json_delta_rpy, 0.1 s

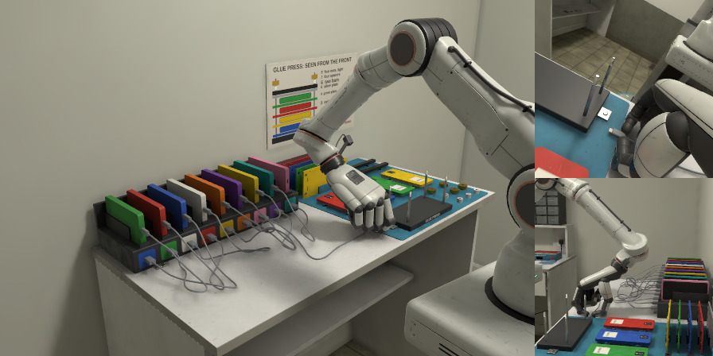R 557 -112 -2, -2 -20 -98, -99 -15 5, 0, tips 25 53 154, 26 81 156, 9 62 93, -14 58 84, -30 58 75. Base. Camera -288 748 572, 79 -51 -34, -55 -84 -2

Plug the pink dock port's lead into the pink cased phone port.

{"arm": {"position": {"x": -0.3, "y": 1.9, "z": 4.1}, "rotation": {"roll": 0.0, "pitch": 0.0, "yaw": 0.7}, "thumb": {"thumb_x": 0.0, "thumb_y": 1.1, "thumb_z": -0.3}, "index": {"index_x": 0.0, "index_y": -1.2, "index_z": -0.8}}}
